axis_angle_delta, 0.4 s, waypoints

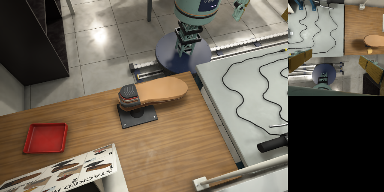R 605 -134 1113, 10 -13 -99, -14 -98 11, 176. Camera 1012 -660 1555, -46 14 -88, 28 96 1

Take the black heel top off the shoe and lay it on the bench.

position: 0.2 -1.3 -0.2; rotation: 0.01 0.01 -1.00 1.5; gripper: 13.4
